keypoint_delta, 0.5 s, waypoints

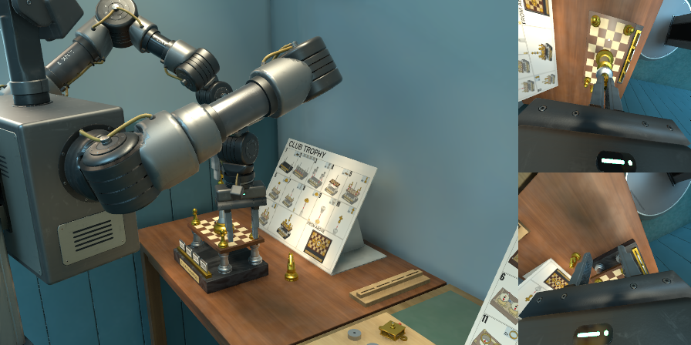R -60 502 1134, 0 100 0, -98 0 -20, 47. L -120 412 1317, 0 100 0, -87 0 -49, 5. Base. Camera 674, -1 30 95, 100 4 0

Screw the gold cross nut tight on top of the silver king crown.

R500500500 L501500498489500471511500529 B500500500
